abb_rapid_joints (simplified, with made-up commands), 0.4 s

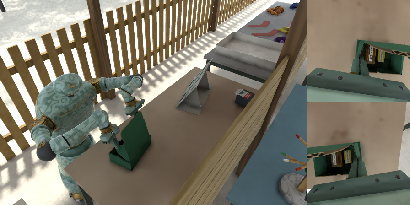R joints 133 31 -89 101 -123 109 27, 596 -112 187, 36 3 -93, 13 -99 2, 2. L joints 121 31 -73 102 -142 127 19, 593 120 188, 36 -2 -93, -10 -99 -2, 2. Torso joints 128. Base. Camera 1189 -692 1178, -39 66 -65, 87 49 -3
T_ROB_R: MoveAbsJ [132.7,31.0,-89.3,100.8,-123.3,109.0,27.3], v10, fine, tool0;
T_ROB_R: g_MoveTo 1.9;
T_ROB_L: MoveAbsJ [120.6,30.7,-73.4,102.3,-142.0,126.9,18.7], v10, fine, tool0;
T_ROB_L: g_MoveTo 1.9;
Set_torso [127.8];
Set_base [0.0,0.0,0.0];

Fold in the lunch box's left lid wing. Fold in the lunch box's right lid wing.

T_ROB_R: MoveAbsJ [130.7,32.9,-89.5,116.9,-137.3,108.1,53.5], v200, fine, tool0;
T_ROB_R: g_MoveTo 2.8;
T_ROB_L: MoveAbsJ [121.2,33.1,-78.8,118.3,-149.7,121.3,45.9], v200, fine, tool0;
T_ROB_L: g_MoveTo 2.8;
Set_base [-0.1,-0.1,0.0];
